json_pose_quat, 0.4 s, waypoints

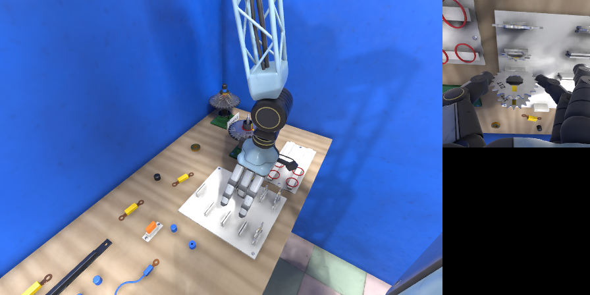R 525 -32 52, 9 5 -99, -42 91 0, 84, tips 0 -58 176, 30 111 168, 0 49 178, -30 110 168. Camera 184 282 597, 64 -39 -66, -53 -85 -1
{"arm": {"position": [0.525, -0.032, 0.052], "rotation": [0.050, -0.213, 0.976, 0.012], "gripper": 0.084, "thumb": [0.000, -0.058, 0.176], "index": [0.030, 0.111, 0.168], "middle": [0.000, 0.049, 0.178], "ring": [-0.030, 0.110, 0.168]}}

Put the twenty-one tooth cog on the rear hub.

{"arm": {"position": [0.534, -0.038, 0.097], "rotation": [0.076, -0.166, 0.983, 0.034], "gripper": 0.069, "thumb": [0.000, -0.042, 0.175], "index": [0.030, 0.098, 0.176], "middle": [0.000, 0.026, 0.175], "ring": [-0.030, 0.100, 0.175]}}
